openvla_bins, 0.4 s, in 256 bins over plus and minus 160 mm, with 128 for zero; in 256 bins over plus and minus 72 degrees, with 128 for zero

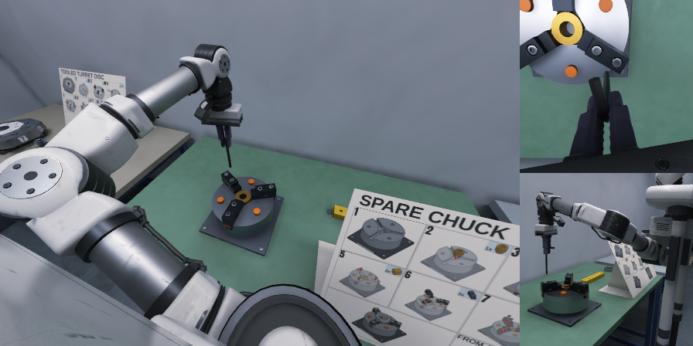R -108 -97 557, 0 72 70, -99 -8 9, 8. Base. Camera 614, 0 -72 -70

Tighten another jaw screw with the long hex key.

117 128 138 128 68 70 0 128 128 128
